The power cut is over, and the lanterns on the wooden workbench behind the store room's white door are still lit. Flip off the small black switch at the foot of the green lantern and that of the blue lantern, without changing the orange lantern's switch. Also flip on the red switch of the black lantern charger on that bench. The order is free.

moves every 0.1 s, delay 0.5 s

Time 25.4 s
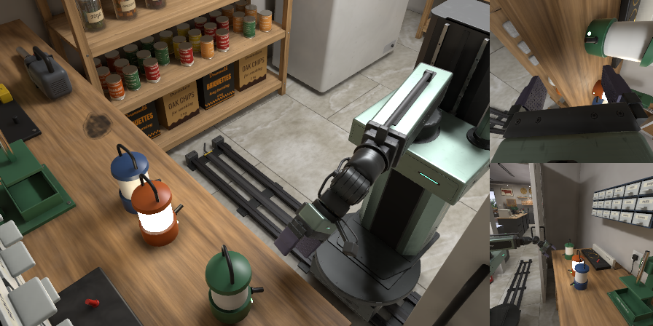C546 R524696373437567460446426460094e570664412

hold
hold
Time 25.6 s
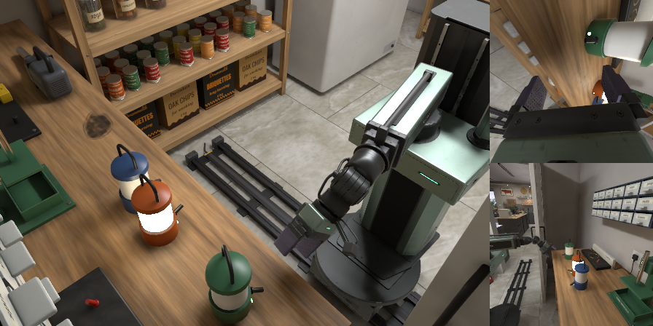C546 R524696373437567460446426460094e570664412

hold
hold
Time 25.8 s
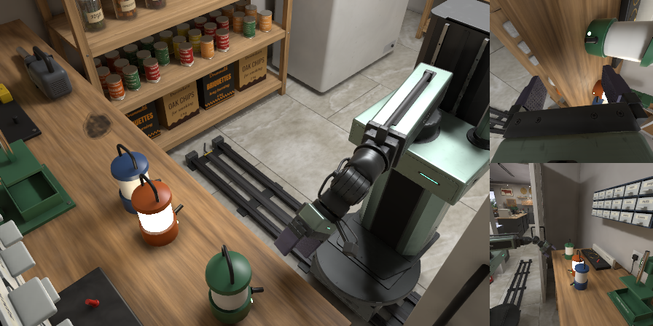C546 R524696373437567460446426460094e570664412

hold
hold
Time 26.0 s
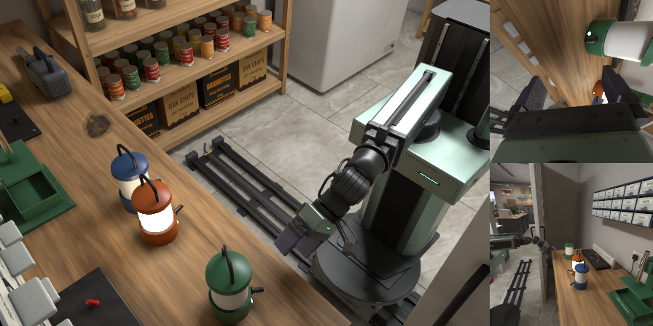C546 R524696373437567460446426460094e570664412

done
